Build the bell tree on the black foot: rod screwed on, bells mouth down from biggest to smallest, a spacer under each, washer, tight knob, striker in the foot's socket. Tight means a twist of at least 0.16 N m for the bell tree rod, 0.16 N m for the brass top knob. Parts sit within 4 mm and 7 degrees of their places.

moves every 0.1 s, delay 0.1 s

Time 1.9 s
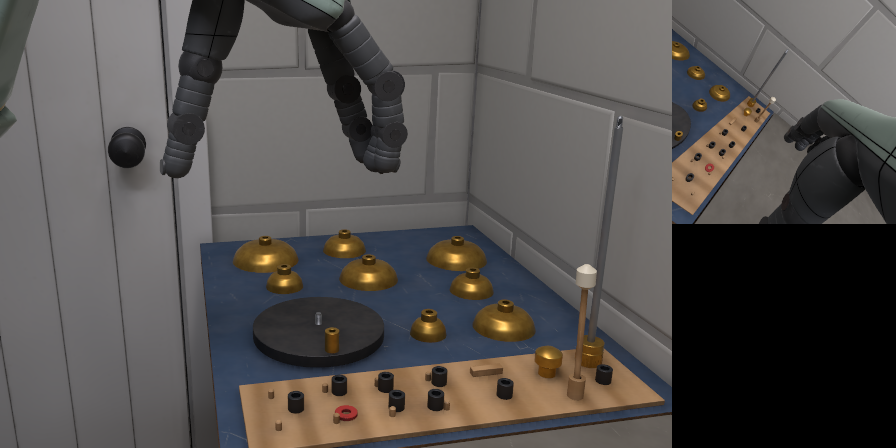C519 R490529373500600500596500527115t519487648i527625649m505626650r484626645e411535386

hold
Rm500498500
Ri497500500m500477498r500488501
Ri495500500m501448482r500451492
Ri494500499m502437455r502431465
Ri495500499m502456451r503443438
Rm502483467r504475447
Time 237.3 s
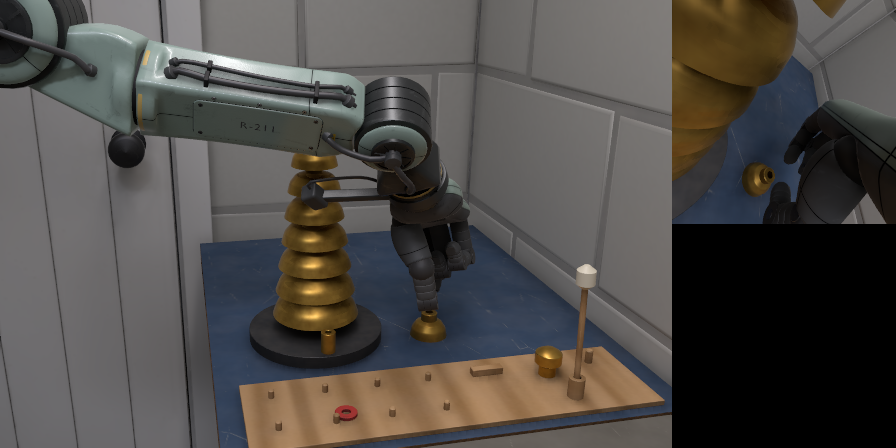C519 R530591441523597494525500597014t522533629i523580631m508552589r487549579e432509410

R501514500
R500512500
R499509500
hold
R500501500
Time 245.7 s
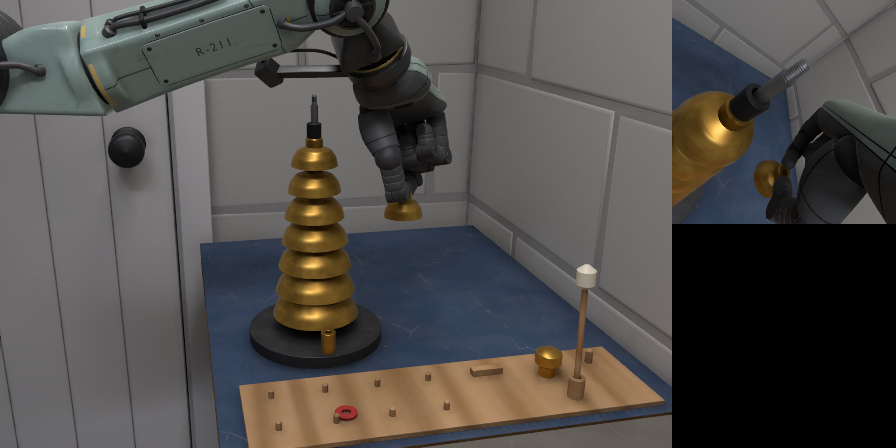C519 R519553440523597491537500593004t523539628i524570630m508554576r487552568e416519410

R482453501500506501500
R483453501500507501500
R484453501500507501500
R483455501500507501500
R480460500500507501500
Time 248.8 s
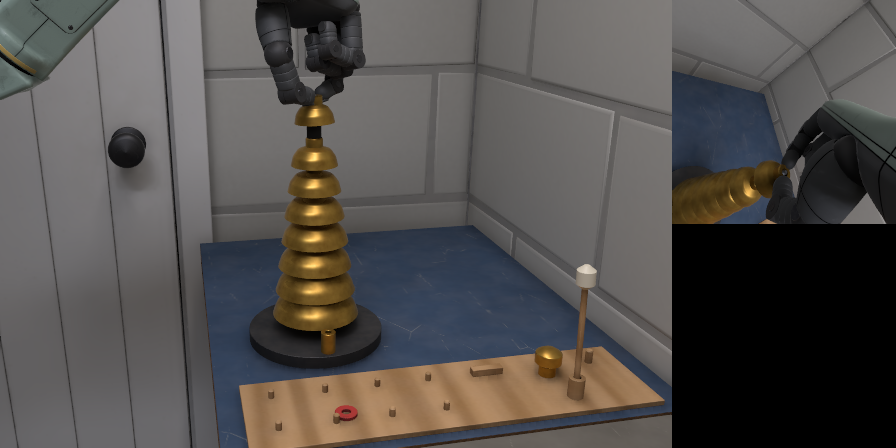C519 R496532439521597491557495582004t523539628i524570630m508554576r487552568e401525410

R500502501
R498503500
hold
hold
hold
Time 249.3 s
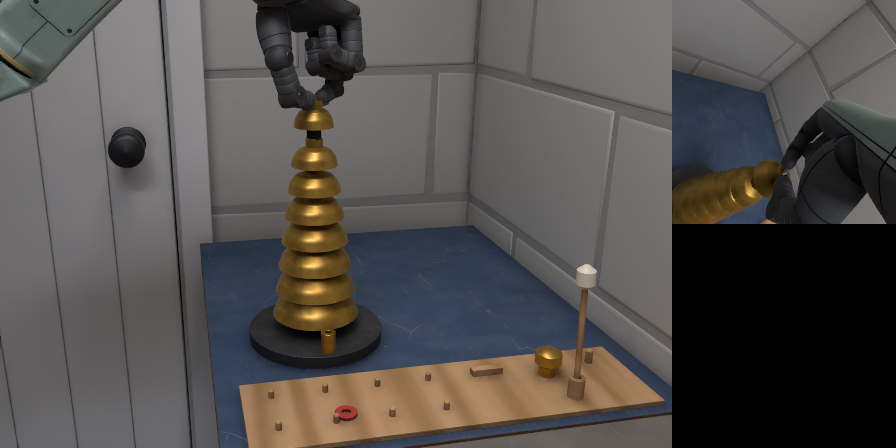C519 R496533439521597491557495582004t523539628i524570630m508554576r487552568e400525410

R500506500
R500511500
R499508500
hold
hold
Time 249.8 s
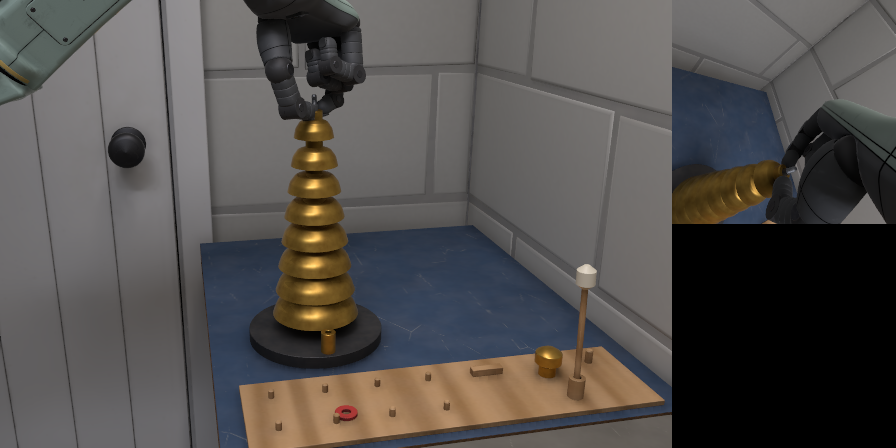C519 R496536439521597491557495582004t523539628i524570630m508554576r487552568e398526410

R500500500t501507497i502492496
R500499500t500502499i500497499
Rt500499500i500501500
R501498499
R503497498
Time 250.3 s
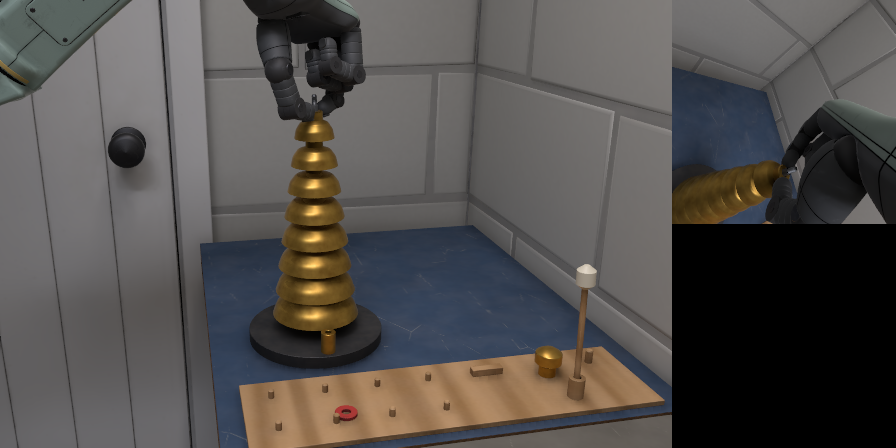C519 R496536439521597491557495582006t523538628i524572631m508554576r487552568e399526410

R506497496499500501500t500499500i500501500
R511495493497500502500t500497500i499503500
R516494489497501502500t500493502i499508500m500499504r500498503
R518497484498503503500t500494501i499508500m500500507r500497507
R517501480500507503500t500497500m500500507r500497508
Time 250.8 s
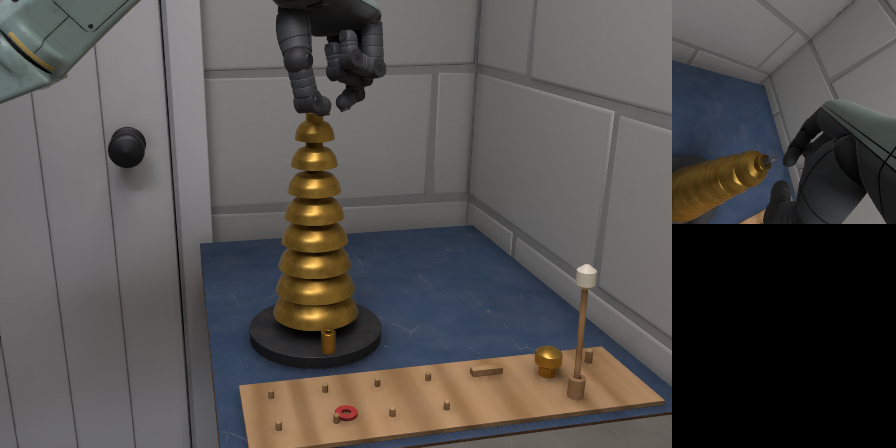C519 R503534434517598487558500581015t522532629i523579631m508553580r487550571e407523409

R512507478503511503500m499500507r500499507
R506514478504514503500m499499506r500500505
R502518479504516503500m500499505r500500503
R499520481504517504500
R497521482504517504500
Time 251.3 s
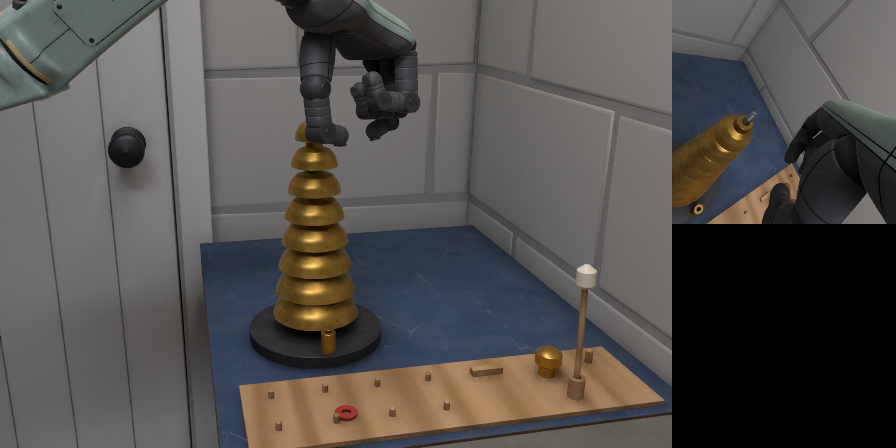C519 R506541422507599492578500562016t522531629i523581631m508552589r487549579e405524406

R497521483504517503500
R497521483505517502500
R497521482505517502500
R496522482505517502500
R496521483505517502500
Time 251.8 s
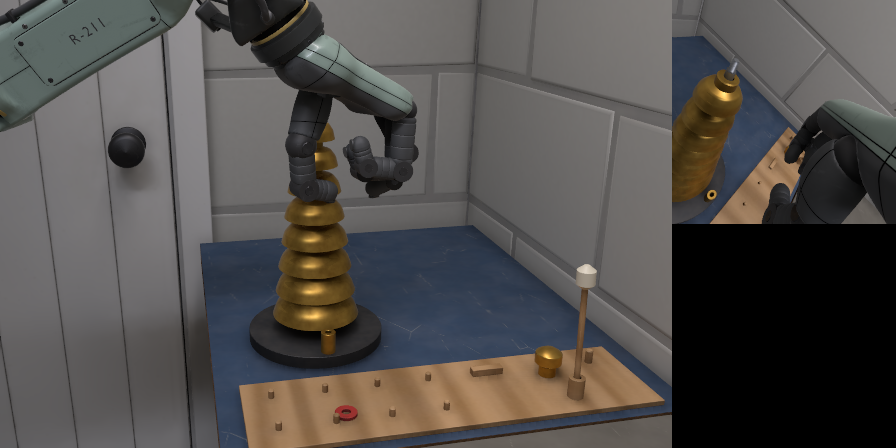C519 R504554413500600501594500533016t522531629i523581631m508552589r487549579e397526405

R496521484506517501500
R496521483506517500500
R496522483505517500500
R496522483505517500500
R496521483506517500500
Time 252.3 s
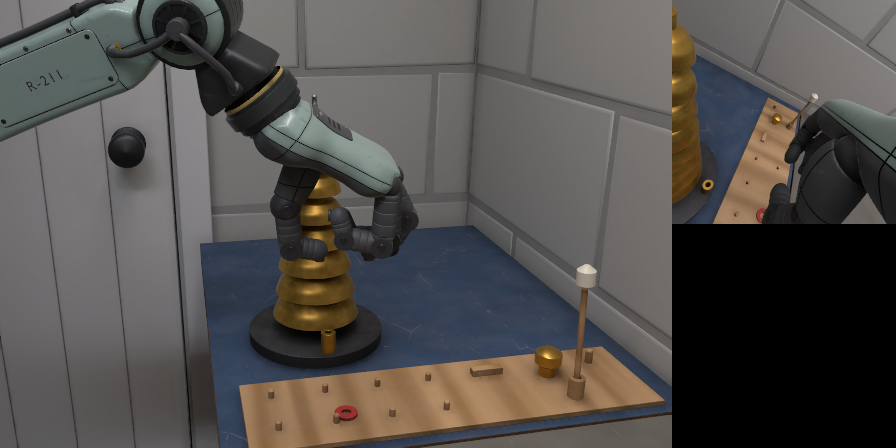C519 R502566404500599513600500500016t522531629i523581631m508552589r487549579e389528404

R496522483506517500500
R496523484505517499500
R496523484505516498500
R496524485505516498500
R497525487505517498500
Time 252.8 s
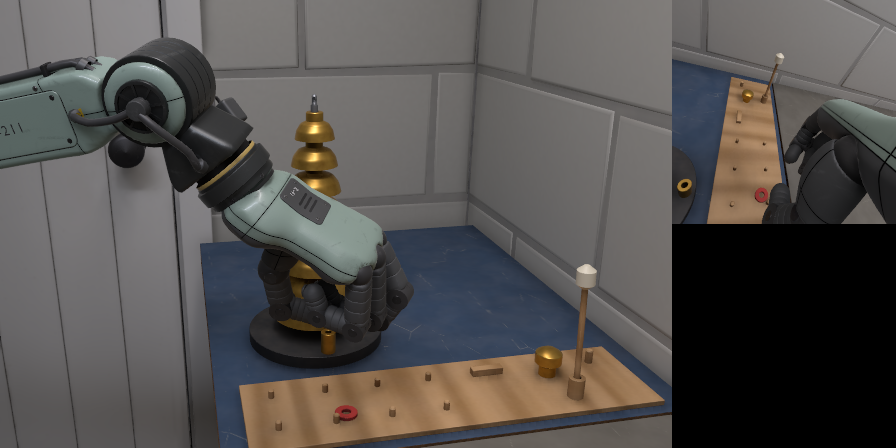C519 R500578395507597523595500469016t522531629i523581631m508552589r487549579e382529405

R499526492504515498500
R502525497503511498500
R503522501502507498500
R503517504501504499500
R502509503
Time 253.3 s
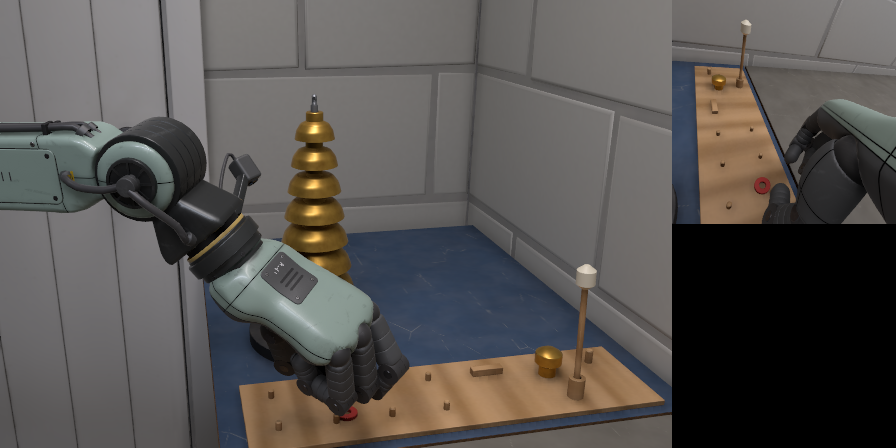C519 R501591394515595527587501451016t522531629i523581631m508552589r487549579e380530405

R501502501
hold
hold
R502506504
R504512508
R504514507
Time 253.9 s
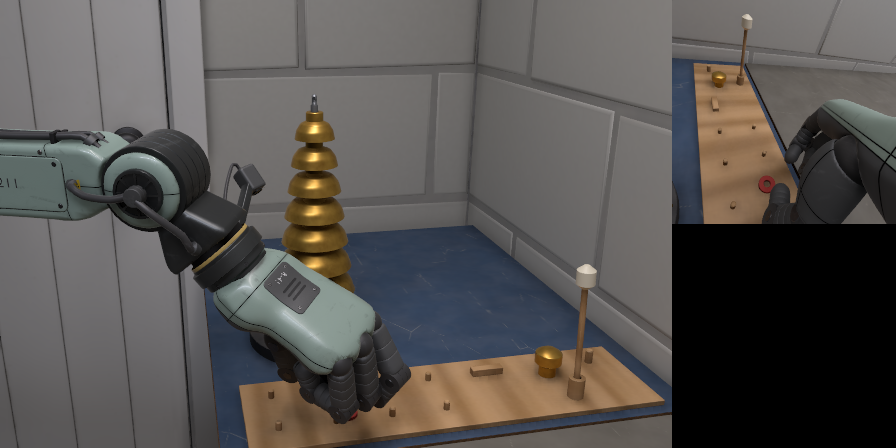C519 R502594395515595527587500451016t522531629i523581631m508552589r487549579e381529405

R503514504
R501512501
R499509500
R499505500
hold
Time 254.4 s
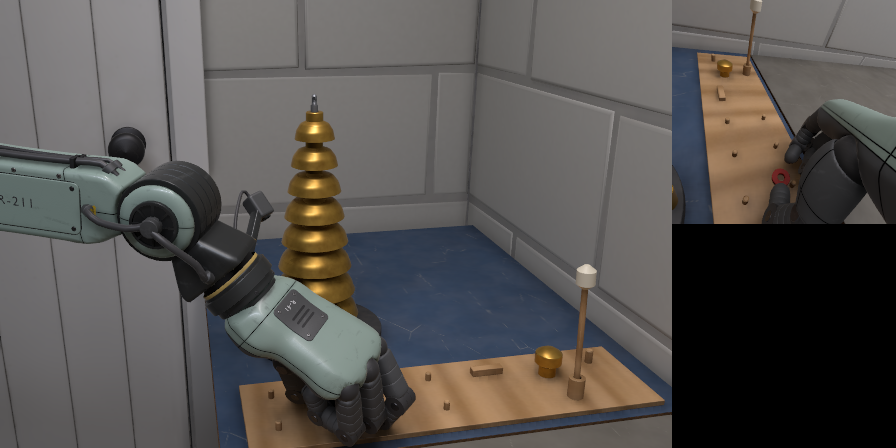C519 R503600396515595527587500451016t522531629i523581631m508552589r487549579e383529405

hold
R500501500t500504500i501496500
Rt500505500i501495500
Ri501495500
Ri500495500
Rt499502500i500495500
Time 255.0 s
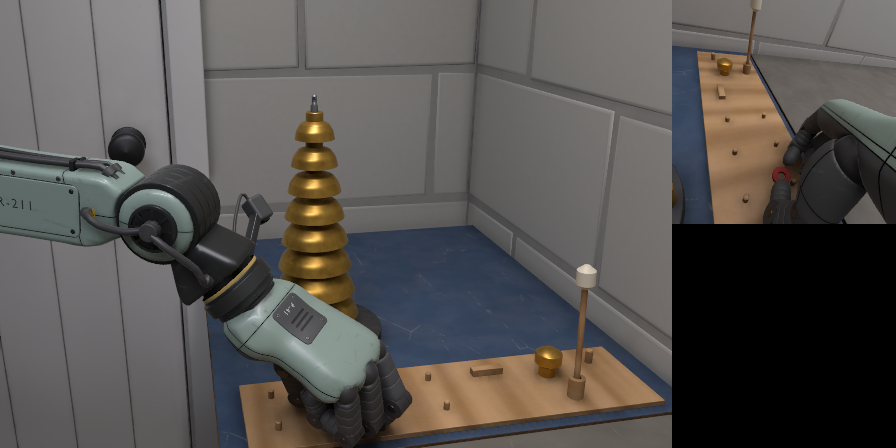C519 R503600397515595527587500451009t523536629i524576631m508552589r487549579e383529405

Rt499502500i500495500
Rt500503500i501495500
Rt500499500i500499500
Rt500502499i500498498m500500499r500500499
Rt500504498i501496497m500499496r500500496
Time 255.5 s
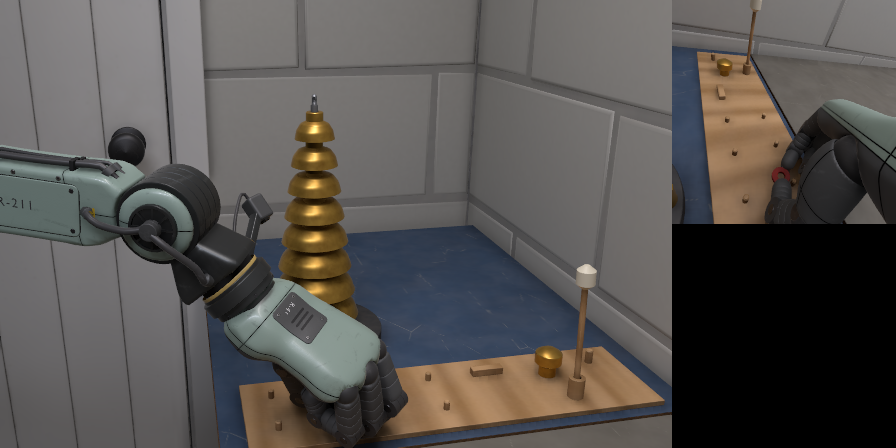C519 R503600396515595527587500451006t523537629i524571631m508552589r487549579e383529405

R500499500t500505498i501495497
R500495500t500506498i501494498m500500496r500500496
R500491500t501504498i501496498m500500496r500500497
R500490500t500502499i500497499m500500496r500500497
R500493500t500501500i500499500m500500496r500501497
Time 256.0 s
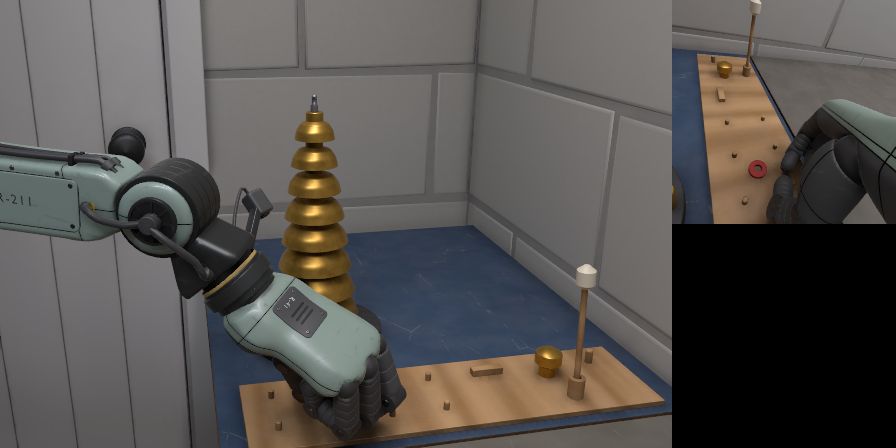C519 R503597396515595527587500451000t523541627i525567629m508552583r487549573e382529405

Rt499499502i499501502m500501507r500500507
Rt500503502i500498502
Rt500505501i500497501
Rt500506500i500495500
Rt500505500i500497500
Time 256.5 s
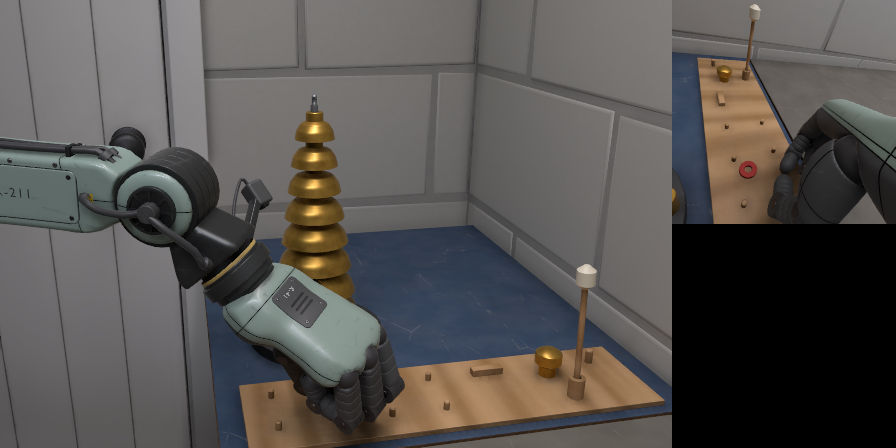C519 R503596396515595527587500451000t522544629i525565631m508553589r487549580e382529405

Rt500504500
R500498501t500498500i499505500
R501494503500502500500t500494500i499508500
R502490506500504500500t500491500i499510500
R503487509500505500500t500490500i499511500
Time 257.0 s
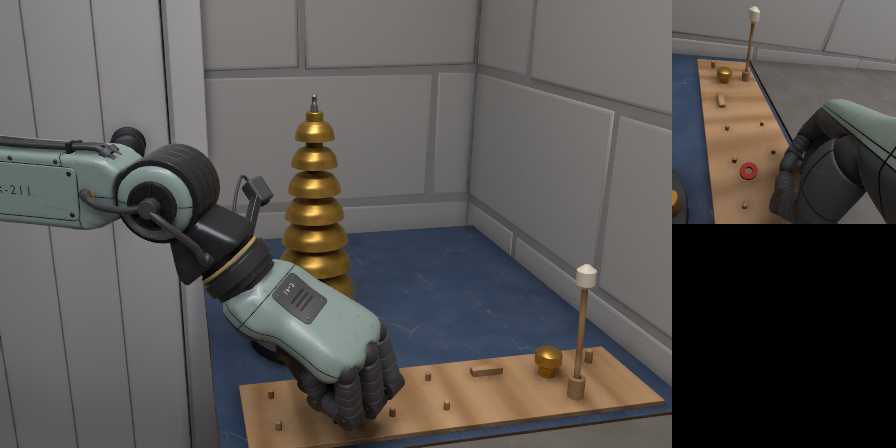C519 R503594397516595527586500449000t522543629i524570631m508553589r487549580e381529406

R504489511500505500500t500490500i499510499
R505496512499503500500
R505502510500502500500
R503503506
hold
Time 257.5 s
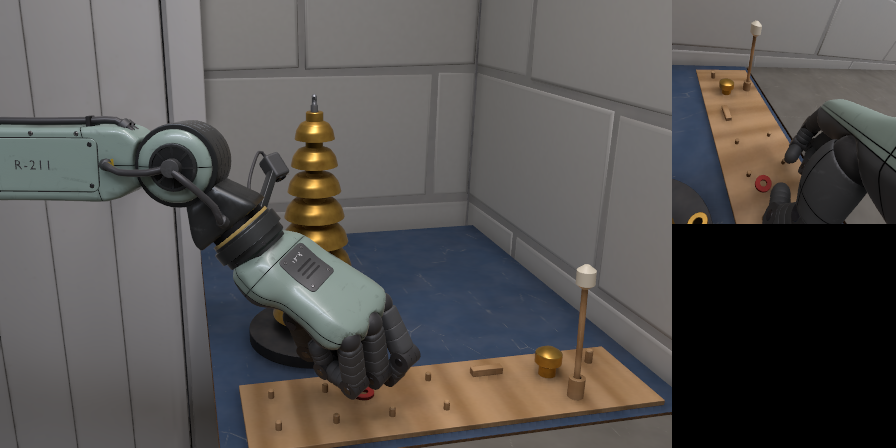C519 R506592403517595526582500443016t522532629i523581630m508553589r487549580e383529406

hold
R502505503
R505512506
R504515506
R503514504
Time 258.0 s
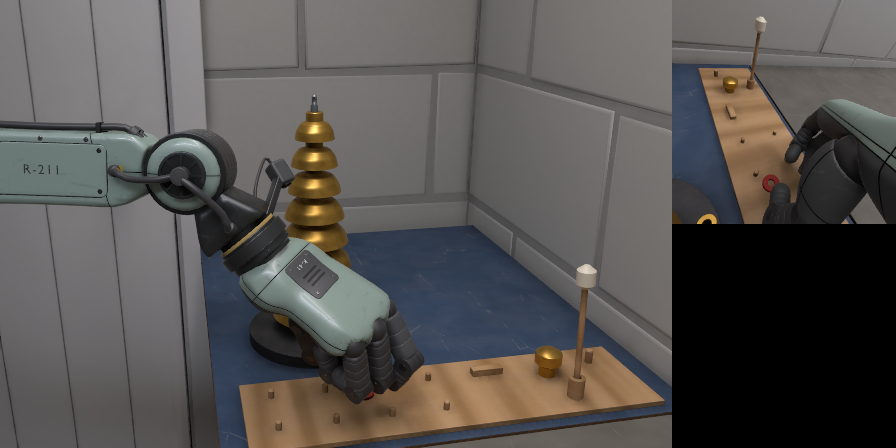C519 R507595405517595526582500443016t522532629i523581630m508553589r487549580e385529407

R501512501
R500509500
R499505500
hold
hold
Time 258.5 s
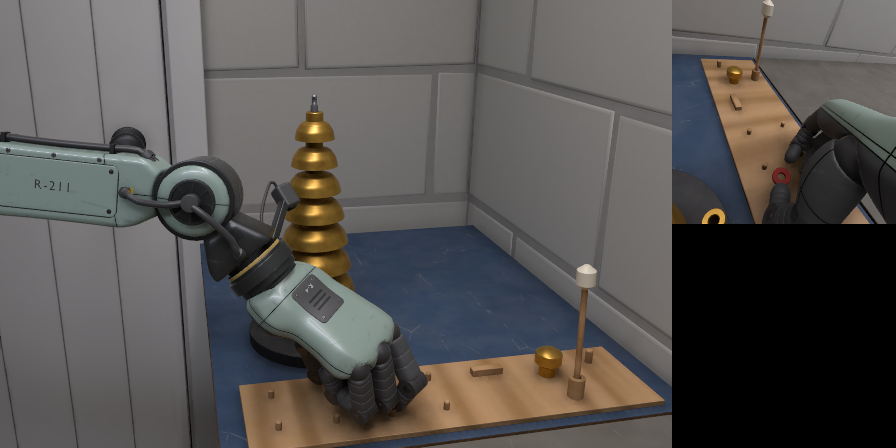C519 R507600405517595526582500443016t522532629i523581630m508553589r487549580e386529407

Rt500502500i500499500
Rt500505500i501495500
hold
Ri500495500
Ri500496500
Rt499501500i500496500
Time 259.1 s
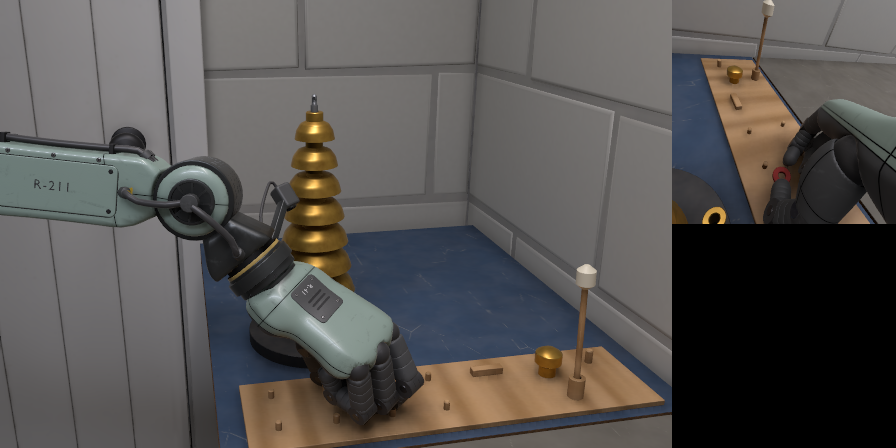C519 R507600406517595526582500443008t523537629i524575630m508553589r487549580e386529407

Rt499502500i500495500
Rt499503500i500495500
Rt499503500i500495500
Rt499500499i500499499r500500499
Rt500503498i501497498m500500497r500500497
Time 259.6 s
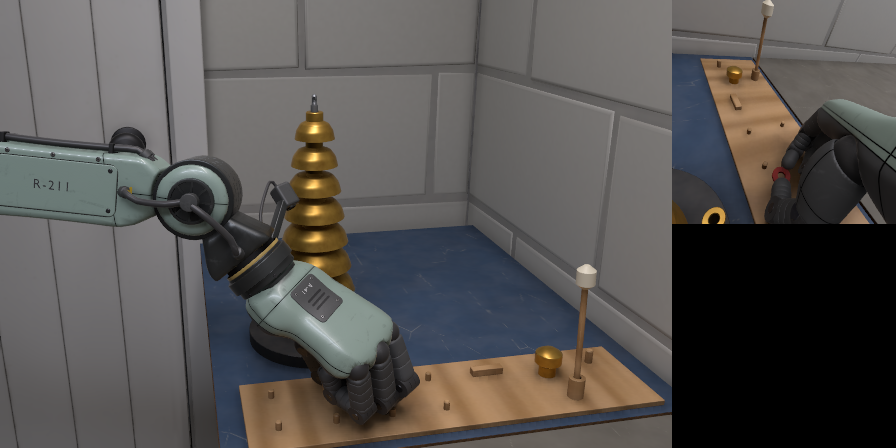C519 R507600405517595526582500443006t523537629i524571631m508553589r487549580e386529407

Rt500505497i501495497m500500496r500500496
Rm500500496r500500496
R500497500t500506498i501494498m500500496r500500497
R500493500i501494497m500500496r500500497
R501491500t500505499i501496498m500500496r500500497
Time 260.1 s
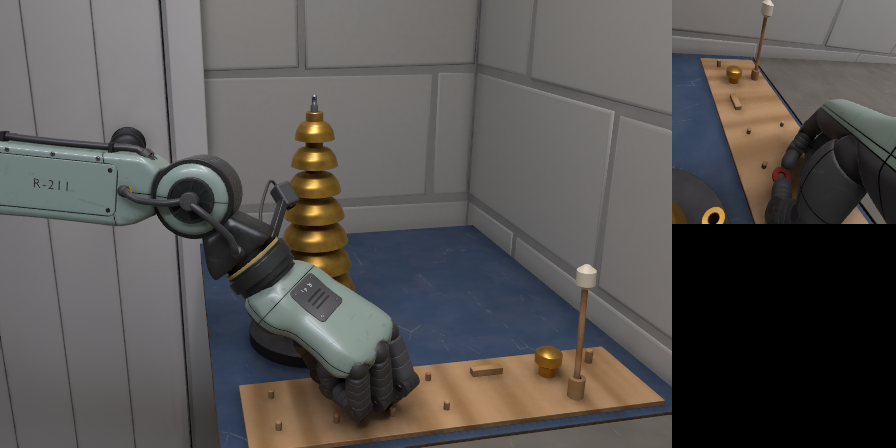C519 R507599405517595526582500443006t523537629i524571631m508553583r487549574e385529407

R501491500t500503499i500497499m500500496r500501497
R500494500
Rm500500499r500501499
Rm500500501
hold
R500499500
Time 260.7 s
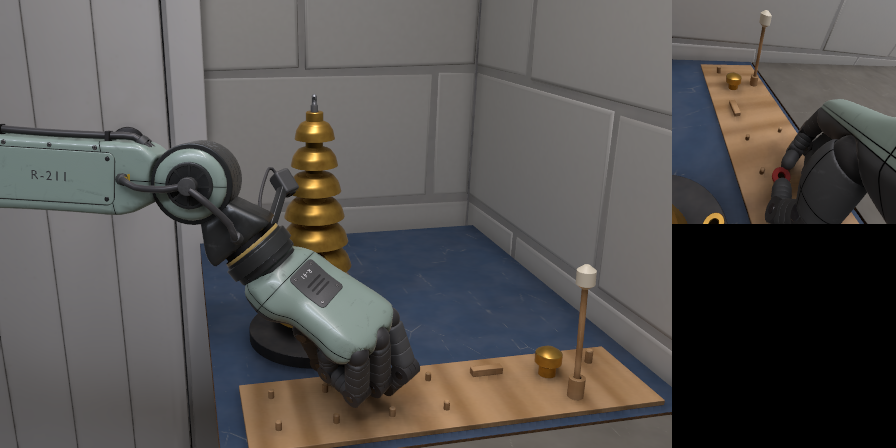C519 R507596405517595526582500443006t523537629i524571631m508553580r487550571e385529407

R499493500
R498485500
R496474502
R494466504
R492460508500499500500i501497498m500500501r500500501
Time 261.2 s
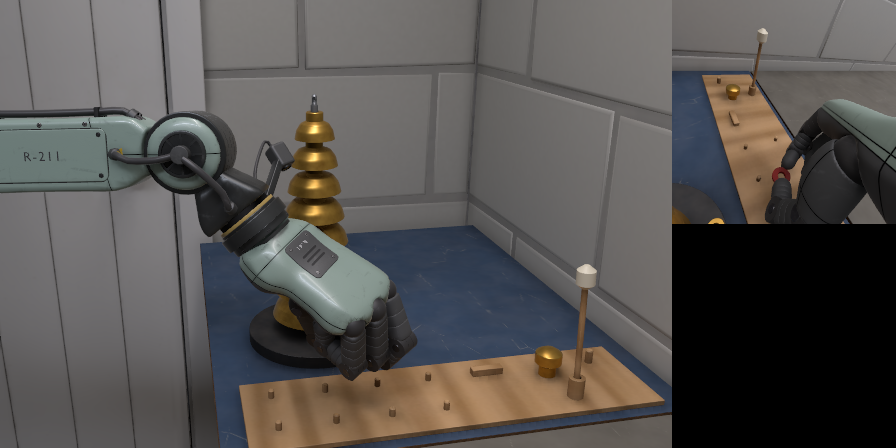C519 R505583406518595526582500443006t523537629i524571631m508553580r487550571e382529407

R491456512t501504498i501496498m499500500
R491455514m500500498r500501499
R491455515t501505498i501495498m500501497r500501497
R491455517t500506497i501495497m500501497
R491455517i501494497r500501498
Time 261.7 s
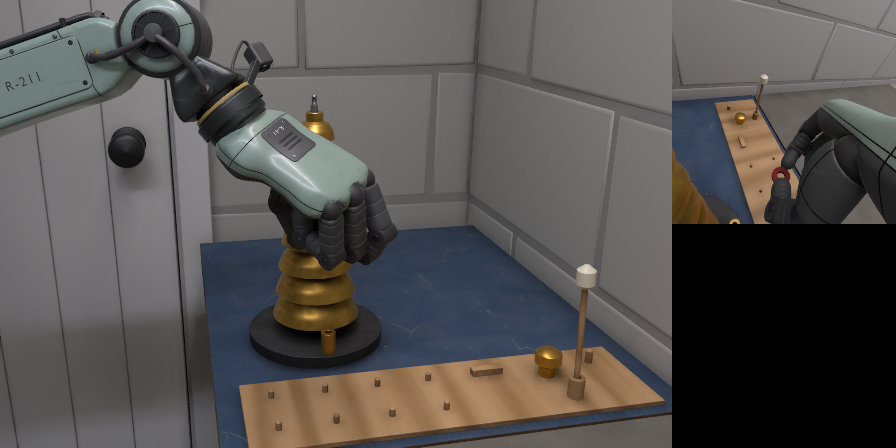C519 R500558415518595525583499444006t523537629i525571631m508554577r487551569e379530408

R491456519
R491457520m500500499
R493457522
R494458525
R495463526
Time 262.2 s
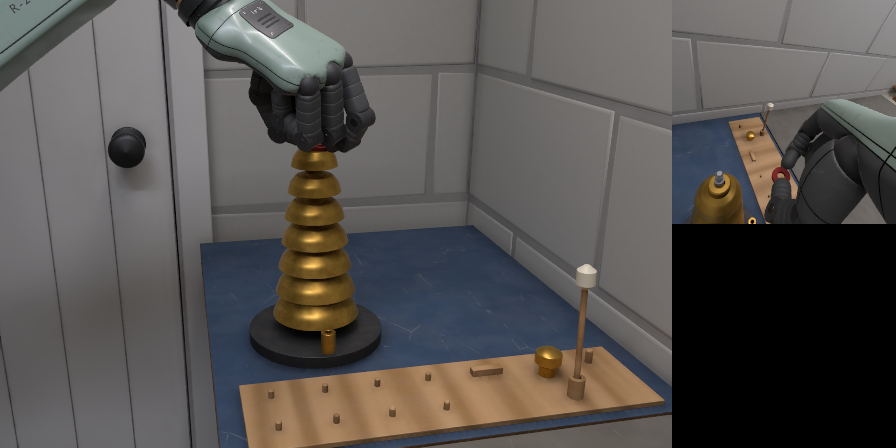C519 R496536425518595525583499444006t523537629i524571631m508554576r487552568e386529410

R496468526500500501500
R498476525
R499486521
R500497516
R500504511t500506498i500495498r500500499
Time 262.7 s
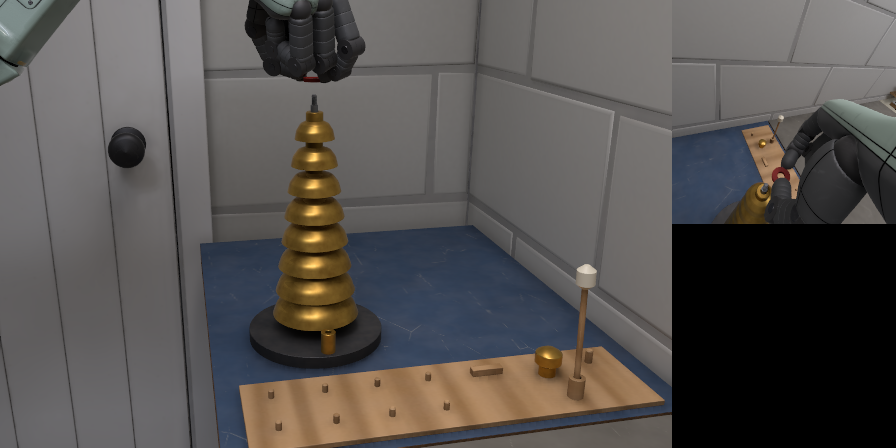C519 R494526437518595525582499443006t523537629i524571631m508554576r487552568e394527415

R500508506t500505498
R500508502t500503499i500497499m500500501r500499500
R500505500m500499502r500499502
Rm500499503r500499503
Rm500499503r500499503
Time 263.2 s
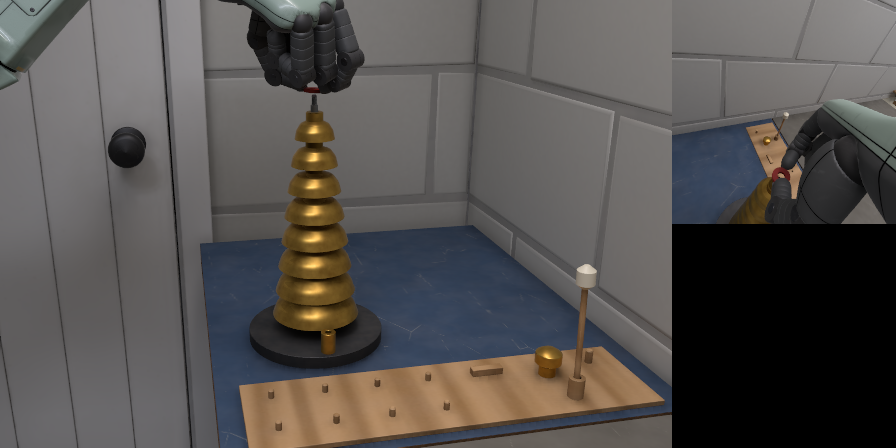C519 R494529439517595525583500444006t523537629i524571631m508553578r487551569e392527415

hold
hold
R500503500
R500507501
R501509501
R501508501
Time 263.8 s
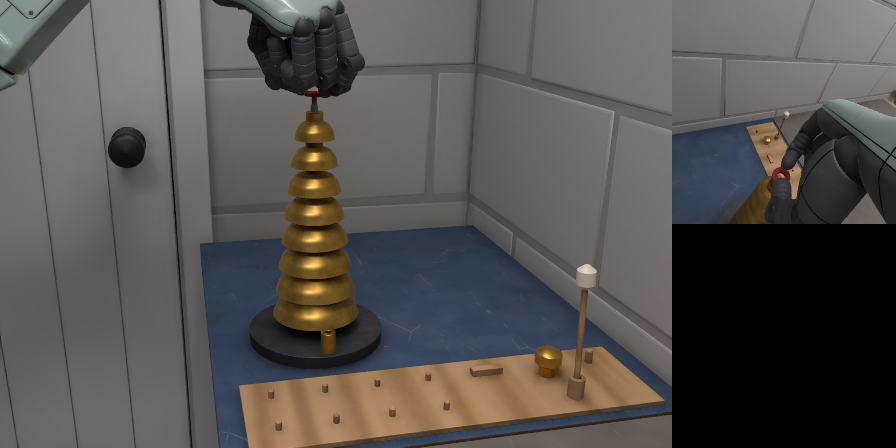C519 R494531439517595525583500444005t523537629i524571631m508553580r487550571e391528415

R500505501
R498502501
R497501500i501496498
R498501498t501504498i501496497m500500499
R501500497t501503499i501497498
